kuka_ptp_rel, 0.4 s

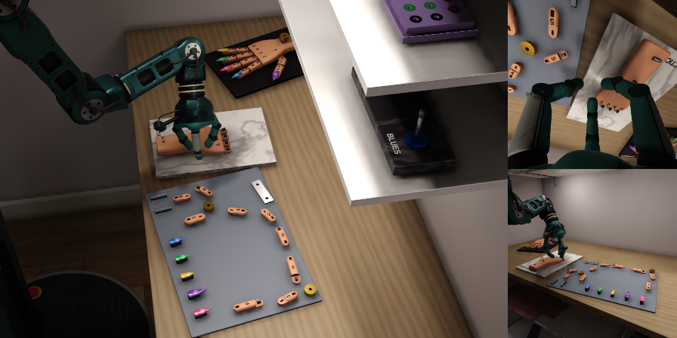R joints -26 15 84 -38 -114 -69, 432 102 84, 5 0 -100, 9 100 1, 33, tips 0 -25 152, 21 12 152, -21 12 153. Torso joints 778. Base. Camera 336 -1238 1389, 12 69 -72, 99 -16 0

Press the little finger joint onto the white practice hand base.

PTP_REL {A1 9.48, A2 -1.34, A3 -2.86, A4 0.71, A5 1.33, A6 3.05}
GRIP(32.8)
